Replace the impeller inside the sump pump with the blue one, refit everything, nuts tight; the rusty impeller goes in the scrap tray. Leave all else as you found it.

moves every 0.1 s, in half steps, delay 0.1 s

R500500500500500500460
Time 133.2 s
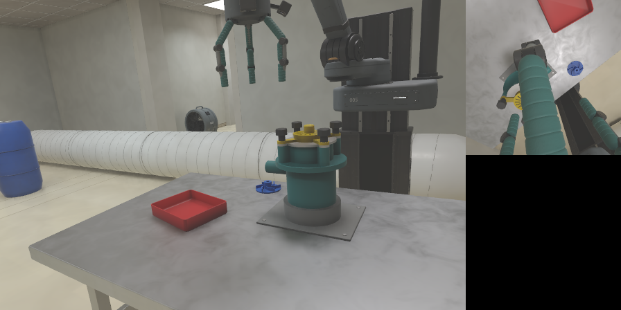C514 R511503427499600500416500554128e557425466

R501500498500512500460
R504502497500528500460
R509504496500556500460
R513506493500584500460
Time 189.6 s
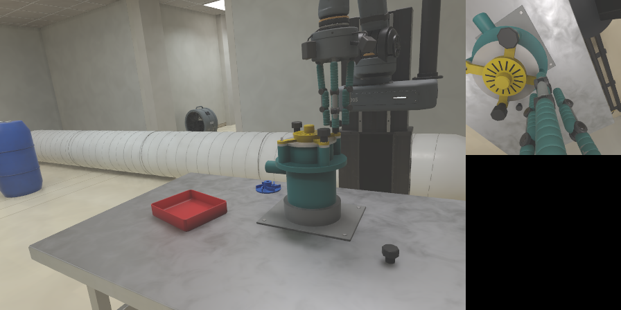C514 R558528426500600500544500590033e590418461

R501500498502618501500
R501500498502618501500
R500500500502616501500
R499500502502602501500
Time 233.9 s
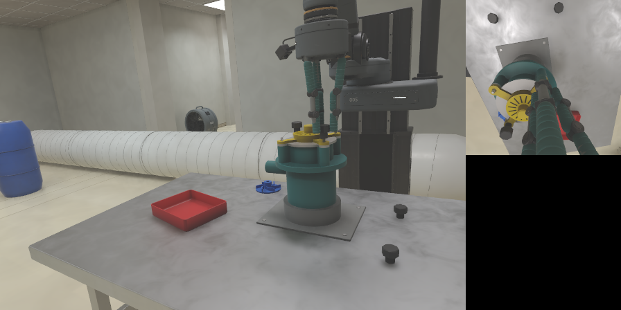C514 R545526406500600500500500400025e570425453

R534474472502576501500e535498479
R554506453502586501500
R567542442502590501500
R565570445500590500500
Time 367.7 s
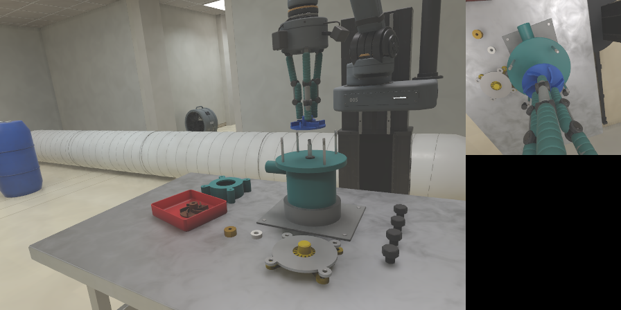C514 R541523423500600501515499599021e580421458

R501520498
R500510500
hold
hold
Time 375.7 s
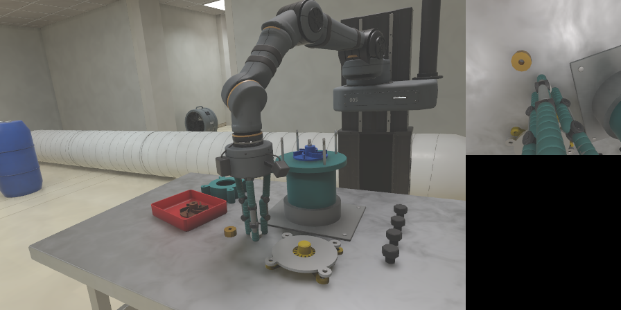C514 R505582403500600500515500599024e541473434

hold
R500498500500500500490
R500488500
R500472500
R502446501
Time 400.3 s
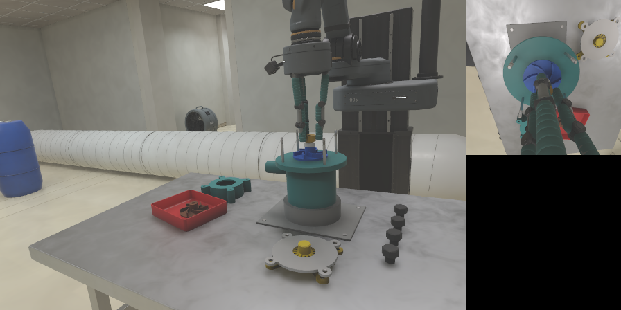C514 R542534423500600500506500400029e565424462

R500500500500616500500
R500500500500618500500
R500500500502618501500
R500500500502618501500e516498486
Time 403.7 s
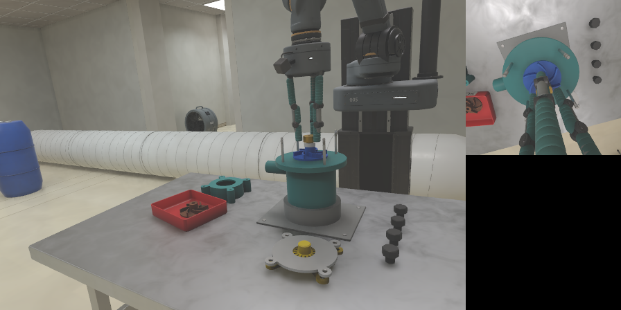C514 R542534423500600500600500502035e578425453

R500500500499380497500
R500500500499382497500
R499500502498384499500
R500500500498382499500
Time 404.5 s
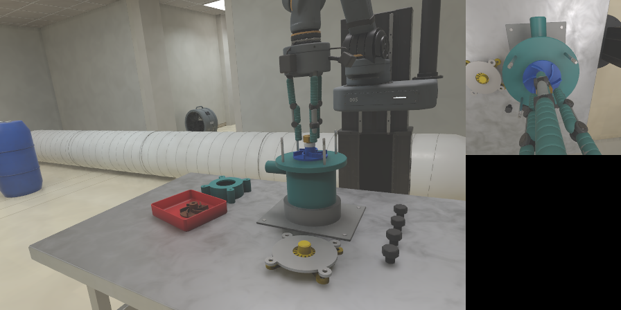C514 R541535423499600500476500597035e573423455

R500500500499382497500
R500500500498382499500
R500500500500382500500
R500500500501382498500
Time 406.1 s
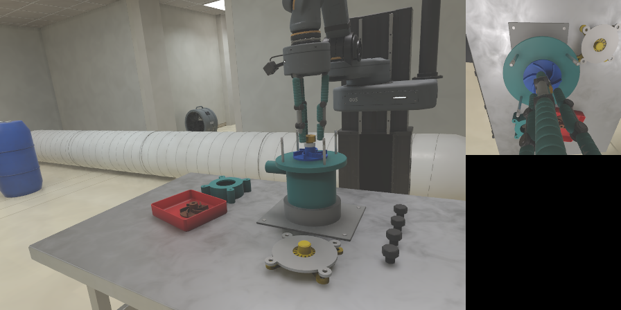C514 R541534423500600500519500402035e565423462

R500500500500508500483
R500500500500520500500
R500500500500558500500
R500500500500598500500
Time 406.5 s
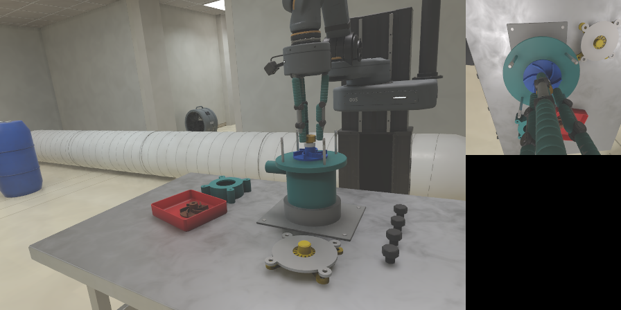C514 R542534423500600500511500401029e565423461

R500500500500616500500
R500500500500620500500
R500500500502618501500
R500500500502618501500
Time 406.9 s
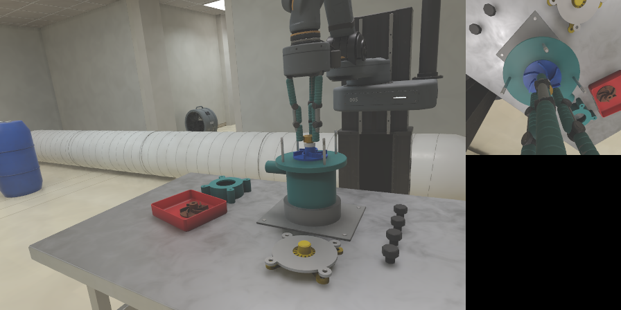C514 R541535423500600500436500423028e567423460

R500500500502618501500
R500500500502618501500
R500500500502618501500
R500500500502618501500
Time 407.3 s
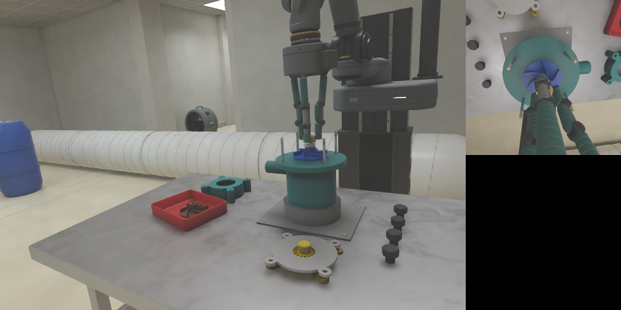C514 R541535423500600500400500502028e569423458

R500500500502618501500
R500500500502618501500
R500500500502620501500
R500500500502618501500
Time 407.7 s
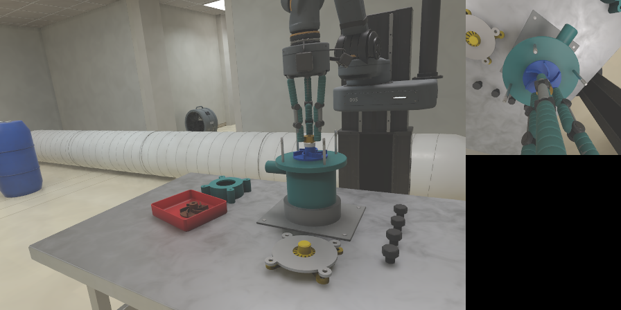C514 R541535423500600500439500580027e571423457

R500500500502618501500
R500500500502618501500
R500500500502618501500
R500500500502618501500
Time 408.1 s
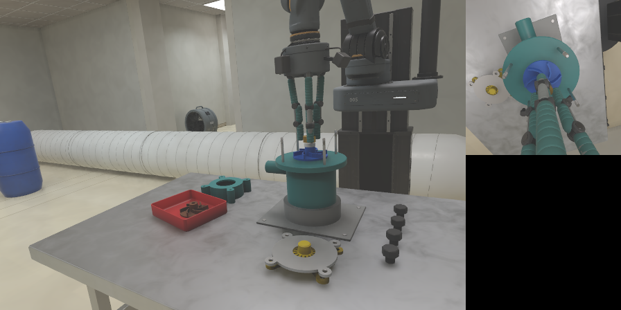C514 R541535423500600499524500597027e573423455

R500500500502618501500
R500500500502620501500
R500500500503620499500
R500500500503616499500
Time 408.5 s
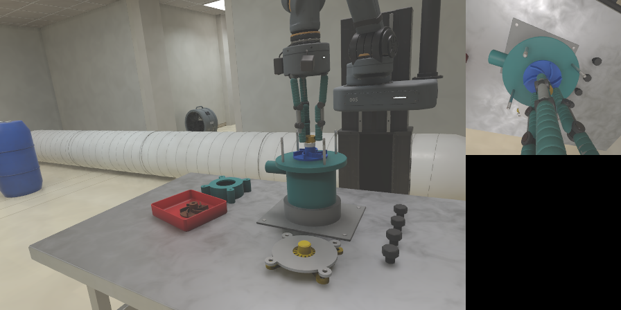C514 R541535423500600499591500541027e576424454

R500500500502604501500
R500500500502584501500
R500500500502548501500
hold
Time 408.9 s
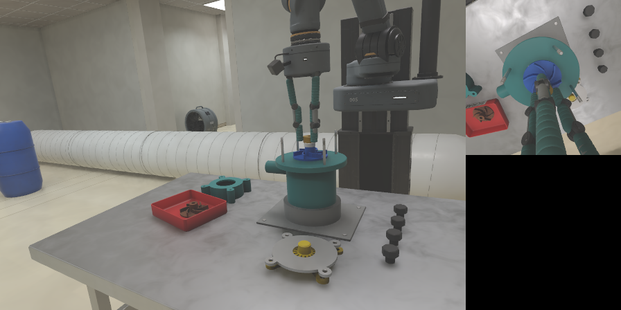C514 R541535423500600500594500466027e578425453

hold
hold
R500500500500492500510
R500500500500480500507
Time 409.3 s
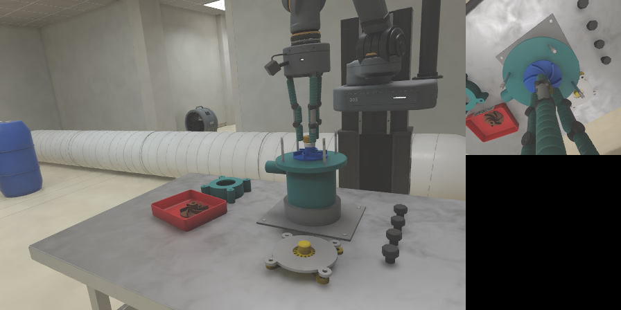C514 R541535423500600500591500459027e578425452

R500500500500442500500
R500500500500402500500
R500502500500384500500
R500500500499382497500
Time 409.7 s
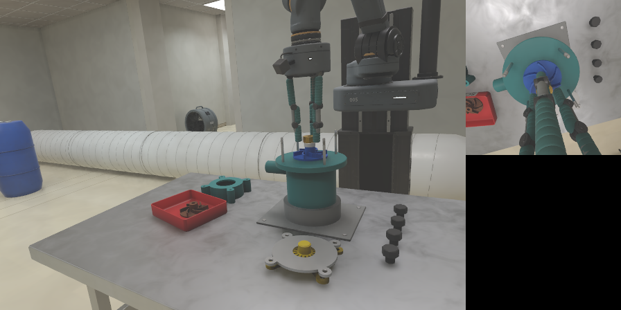C514 R541535423500600500600500501035e577425453

R500500500499380497500
R500500500498382499500
R500500500498382499500
R500500500500382500500
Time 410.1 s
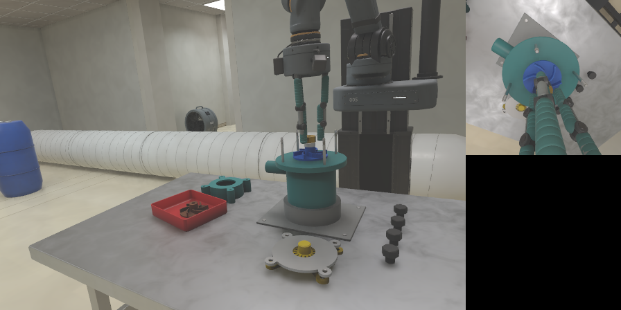C514 R541535423500600500562500579035e575424454

R500500500500382500500
R500500500499382497500
R500500500499382497500
R500500500498382499500
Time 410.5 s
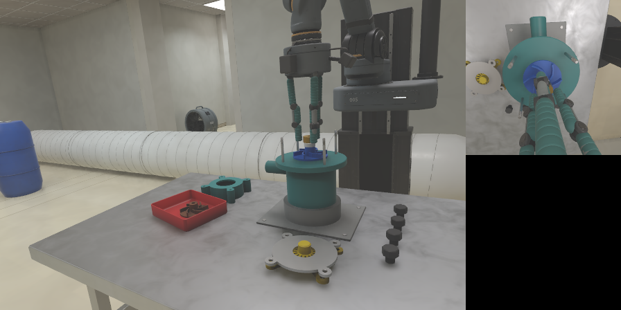C514 R541535423500600500476500597035e573423455

R500500500498380499500
R500500500501380498500
R500500500501382498500
R500500500498382499500
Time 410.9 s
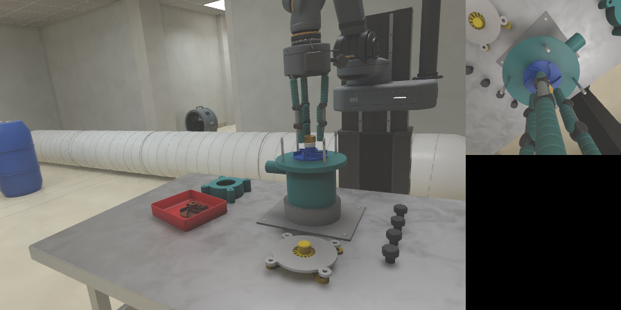C514 R541535423500600500409500542035e570423457

R499500502498382499500
R499500502499382497500
R498500499501380498500
R501500498500382500500
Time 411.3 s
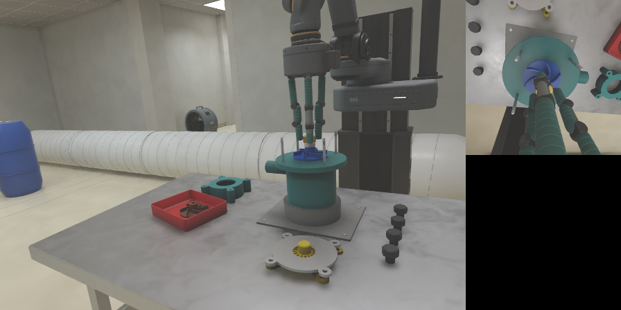C514 R541535423500600500410500456035e568423459

R500500500498382499500
R499500502498384499500
R500500500500396500500
R500500500500414500500
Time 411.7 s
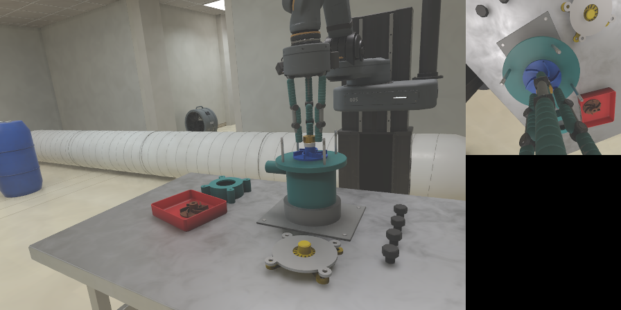C514 R541535423500600500479500402035e566423461

R500500500501448498500
hold
hold
hold
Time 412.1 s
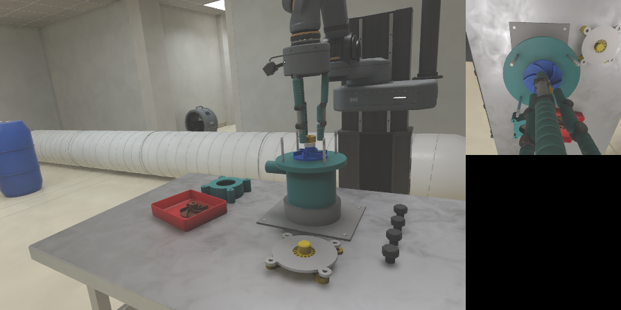C514 R541535423500600501520501402035e565424462

R500500500500508500484
R500500500500520500500
R500500500500558500500
R500500500499598502500
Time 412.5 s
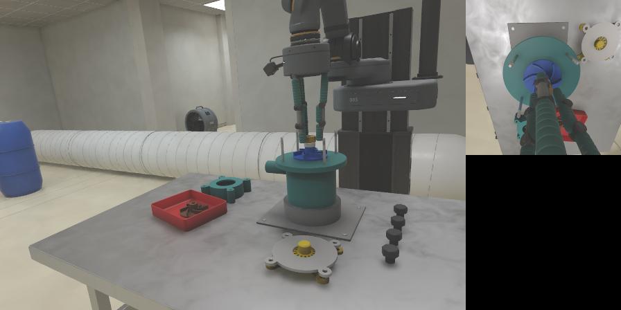C514 R542535423500600500513500401029e565424461

R500500500501616503500
R500500500502620501500
R500500500500618500500e513498487
R500500500500618500500
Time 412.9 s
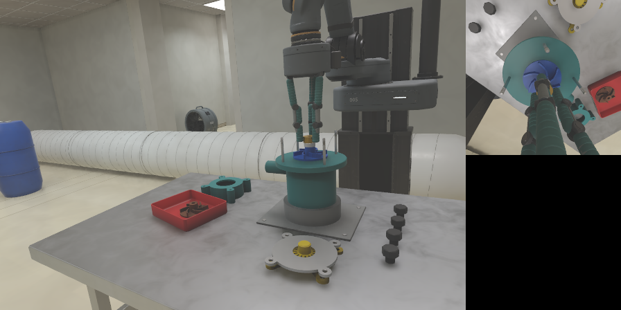C514 R541535423500600500437500422027e567423460

R500500500502618501500
R500500500502618501500
R500500500502618501500
R500500500502618501500
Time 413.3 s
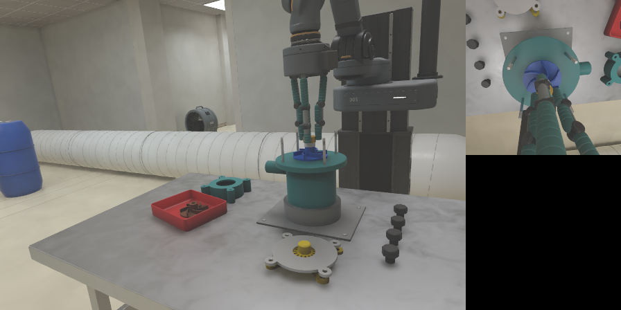C514 R541535423500600500400500500027e569423458

R500500500502618501500
R500500500502618501500
R500500500502618501500
R500500500502620501500
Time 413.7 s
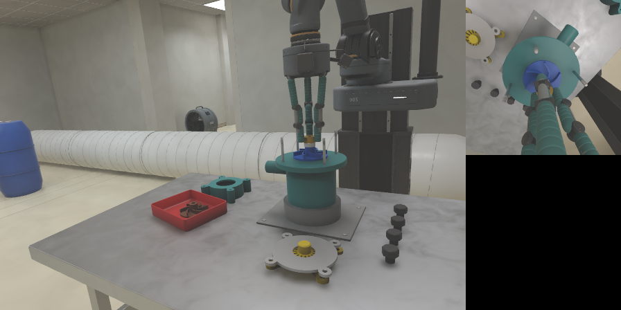C514 R541535423500600500438500578027e572423456

R500500500502618501500
R500500500502618501500
R500500500502618501500
R500500500502618501500
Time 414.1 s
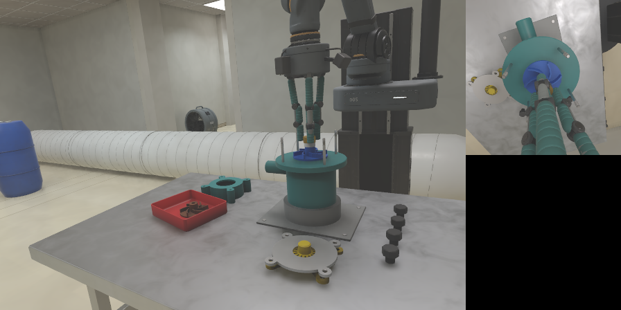C514 R541535423500600500523500597027e574424454

R500500500502618501500
R500500500502618501500
R500500500502618501500
R500500500502618501500
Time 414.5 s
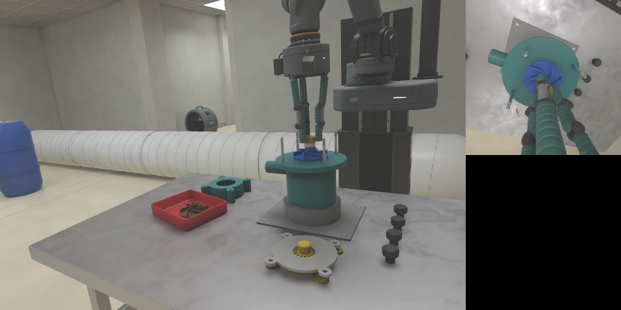C514 R541535423500600500594500533027e577425453

R500500500502606501500
R500500500500588500500
R500500500500554500500
R500500500500522500500
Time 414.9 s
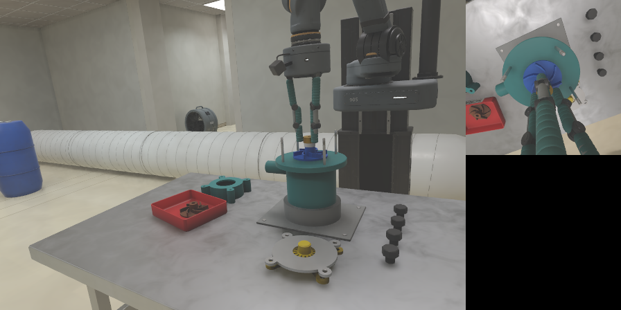C514 R541535423500600500596500471028e578425452

hold
hold
R500500500500518500500
R500500500500540500500
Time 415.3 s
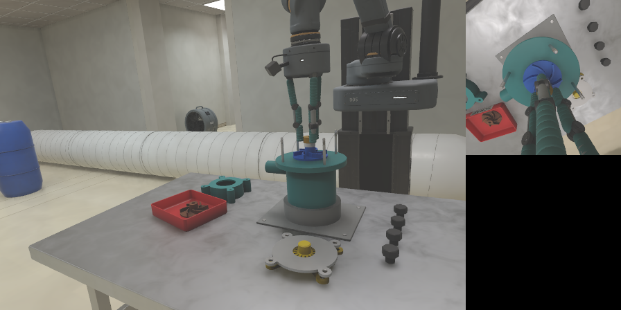C514 R541535423500600500592500462027e578426452

R500500500500562500500
R500500500502576501500
R500500500500558500500
R500500500500528500500
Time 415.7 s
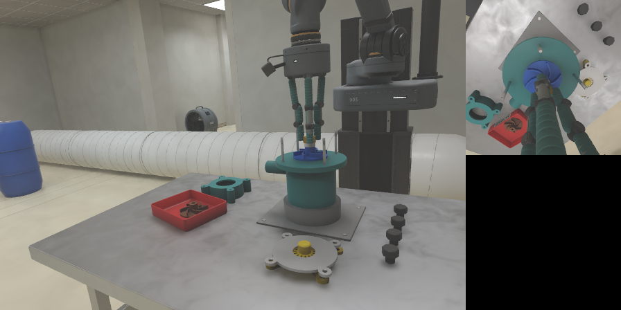C514 R541535423500600500572500431028e579426452

hold
hold
R500500500500502500540
R500500500500504500540
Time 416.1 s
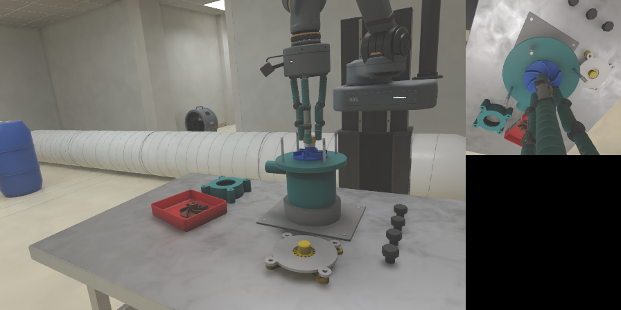C514 R541535423500600500563500422028e579426452

R500500500500502500540
R500498500500500500540
R500490500500498500540
R500476500500494500540
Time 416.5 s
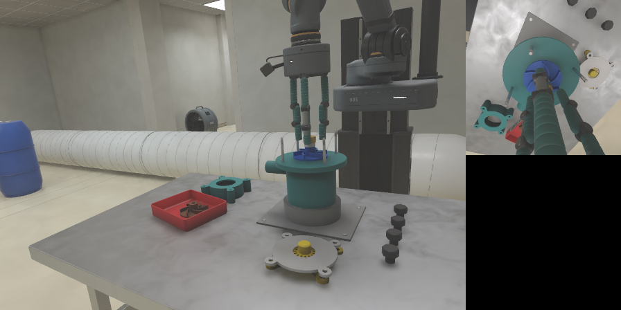C514 R541535423500600500562500421052e579426452

R493456505500482500540
R483444516501470498540
R467456530501452498534
R451478545500436500500
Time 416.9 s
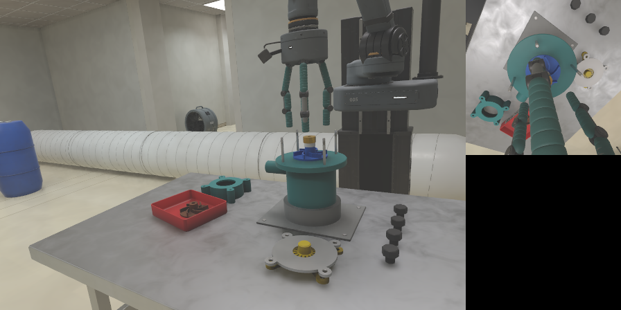C514 R540526424500600500571500430088e581423455

R435504559498428499500
R427528571499426497500
R423546574500426500500
R425554570500426500500
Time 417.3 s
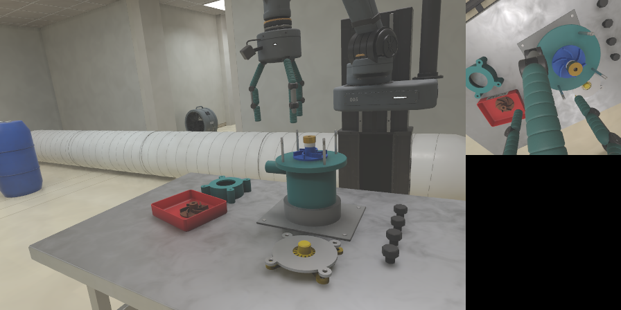C514 R527526437500600500597500475113e571423461

R431560566500426500500
R432564565499426502500
R433566563499426502500
R434570561497426501500
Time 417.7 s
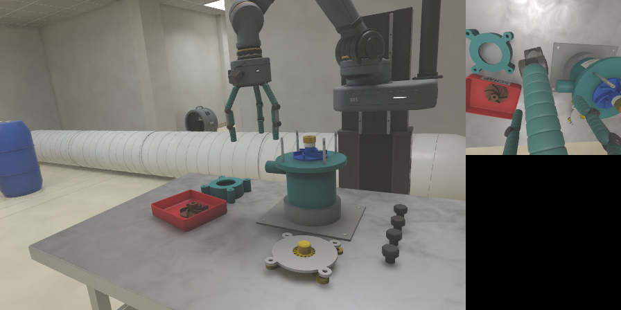C514 R511539451501600501595499531113e553429467

R436574562497426501500
R438576558499426502500
R442574554499428502500
R450572547499428502500
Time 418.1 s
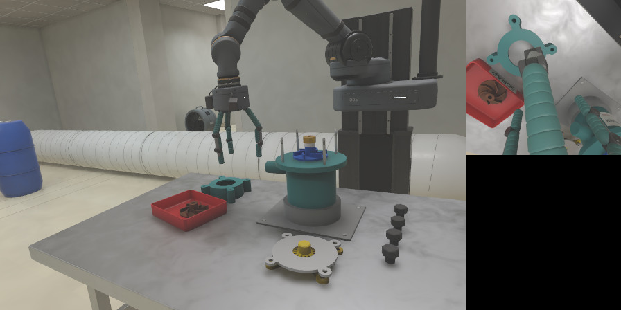C514 R496556465501600500564499577113e535439474

R463560535499430502500
R475542523499438502500
R486528511499456502500
R493518505499472502500
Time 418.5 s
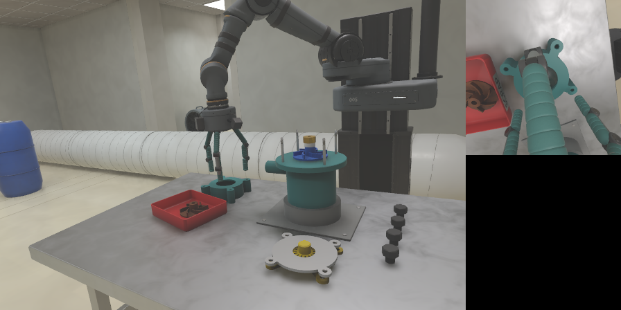C514 R488569473501600501517499599113e523449479

R497510501499486502500
hold
hold
hold
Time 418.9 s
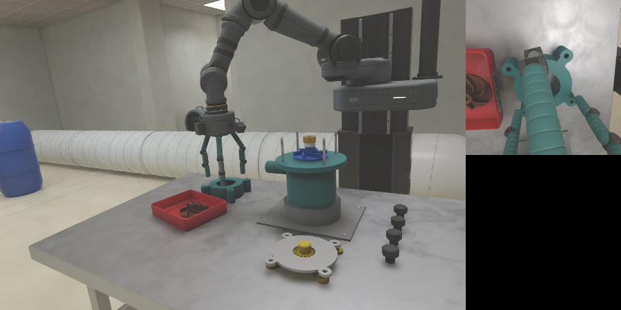C514 R487572474500600500504500600113e521450480

R500508500500502500500
R500518500
R500526500
R500528500
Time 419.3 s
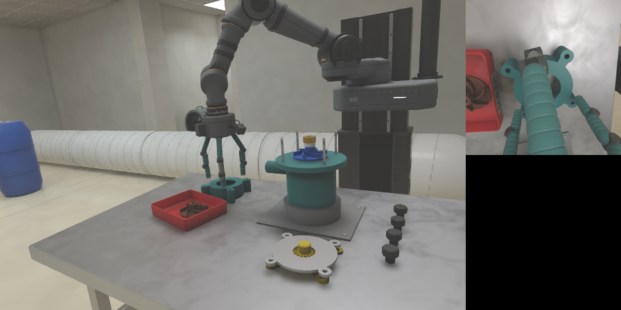C514 R487573474500600500505500600113e521452480

R500524500
R502516501
R501508498
hold
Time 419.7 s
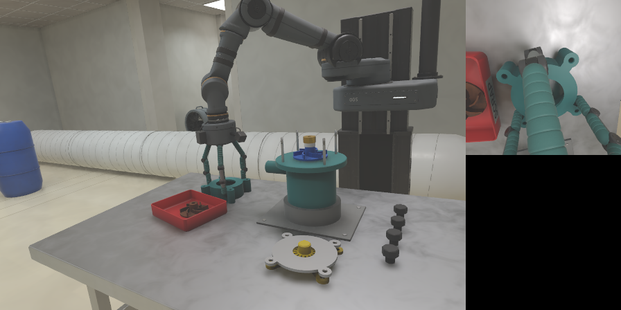C514 R487578474500600500505500600113e519455480

R501500498
hold
hold
R500500500500500500481
hold
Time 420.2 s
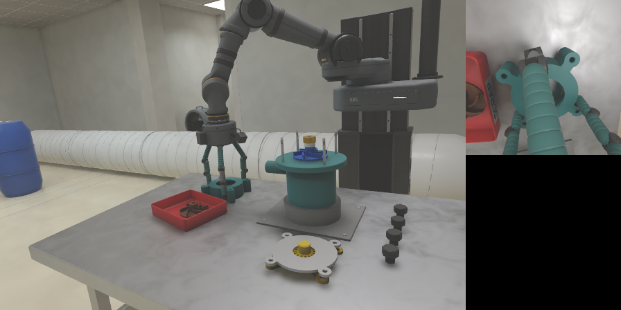C514 R487579473500600500505500600113e519456479

hold
hold
hold
hold
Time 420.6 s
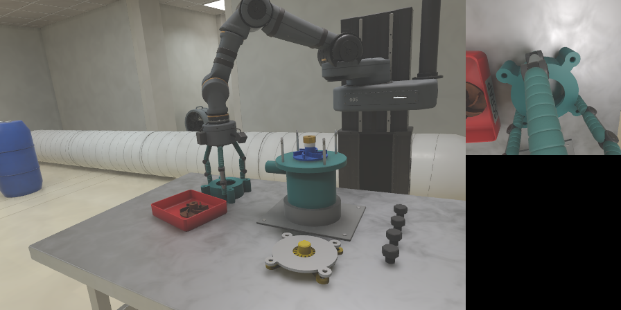C514 R487579473500600500505500600105e519456479

hold
hold
R500498500
R500488500
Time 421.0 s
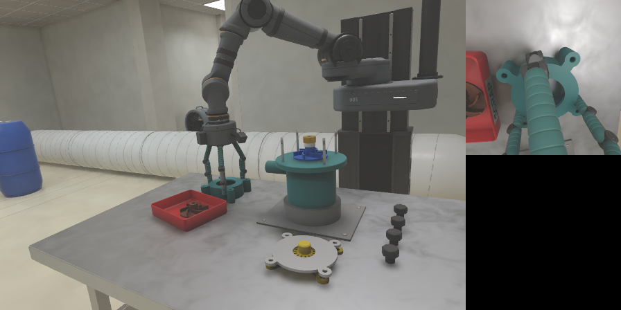C514 R487579473500600500505500600104e519456479

R500470500
R504438497
R507408495
R512390488
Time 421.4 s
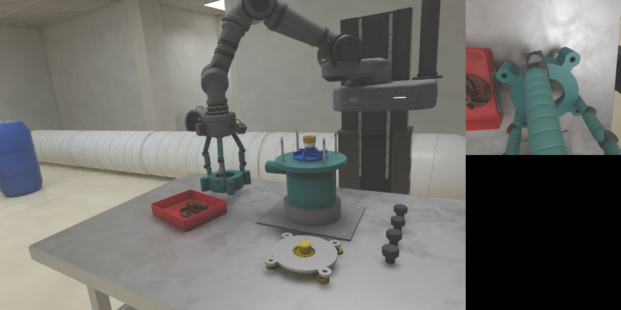C514 R487569473500600500505500600104e522450480

R521386479
R530386470
R539390461
R548400452
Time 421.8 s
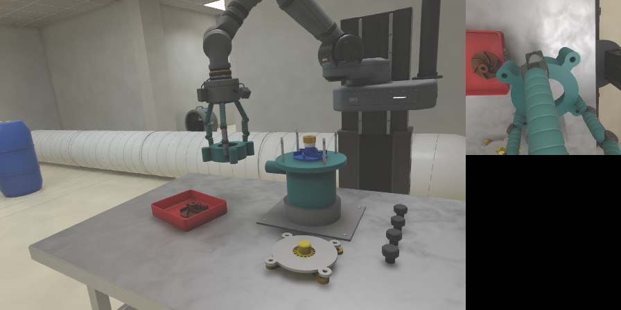C514 R493545468499600500505500600104e535435479

R557408444
R568418435
R575430430
R579444426
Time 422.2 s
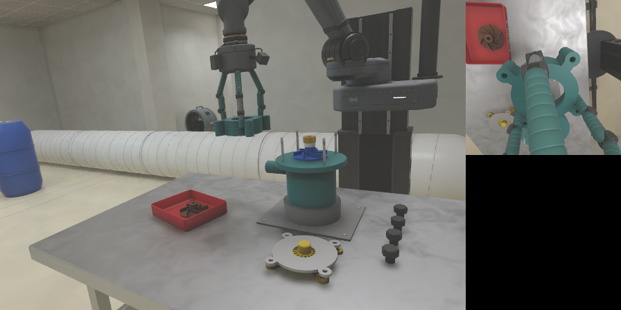C514 R506526456499600500505500600104e552424475

R582454420
R586468418
R586480418
R585496419
